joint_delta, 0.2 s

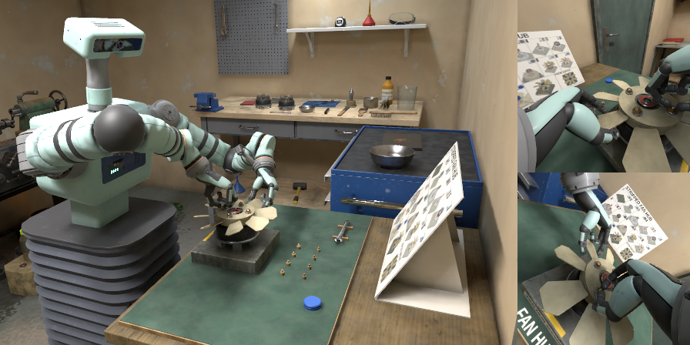R joints 109 42 -93 129 83 -91 134, 396 -2 135, 0 0 -100, 98 21 0, 0, tips 15 30 90, 15 48 92, 6 38 53. L joints 38 42 -23 115 92 -78 63, 463 74 120, -25 -59 -76, -92 40 0, 19, tips 13 -17 104, 13 -61 105, 5 -36 63. Torso joints 245. Base. Camera 885 -912 583, -37 87 -32, 93 37 -4

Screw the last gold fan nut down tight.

R471530520508460554386499m500500501 L501500500499501500500497t500498500i500504499m500500500 B500500500
